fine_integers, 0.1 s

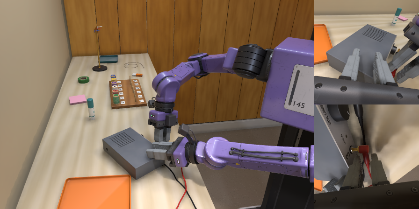R 341 -417 38, 30 14 -94, -93 25 -26, 21. L 412 -398 69, 16 -95 -27, -99 -17 0, 30. Camera 966 16 602, -72 -52 -47, -59 81 0
34142,-41668,3829,-17411,22103,-1143,2059,41219,-39846,6861,15505,-13069,11741,2998

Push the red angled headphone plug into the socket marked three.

34302,-41959,4230,-17455,22238,-820,2060,41498,-39872,5393,15851,-13270,11511,2996
